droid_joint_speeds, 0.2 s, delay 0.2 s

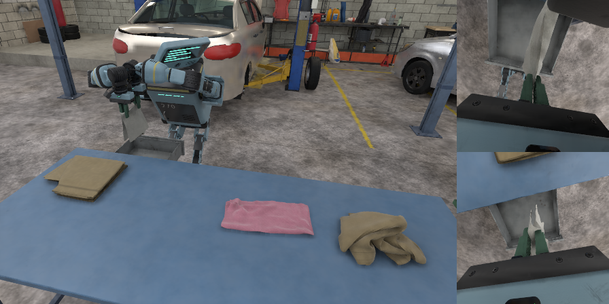R joints 144 20 -85 76 -74 106 61, 557 -96 1019, -1 0 -100, -1 -100 0, 10. L joints 150 -3 -84 80 116 -99 85, 428 -93 1020, -1 1 -100, 0 -100 -1, 4. Torso joints 289. Base. Camera 1736 664 1588, -84 -16 -51, -20 98 2

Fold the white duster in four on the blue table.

[0.00, 0.01, 0.00, 0.00, 0.00, 0.00, -0.01, 0.95, 0.00, -0.01, 0.00, -0.02, 0.00, 0.00, -0.01, 0.95, 0.000, 0.009, 0.133, 0.00]
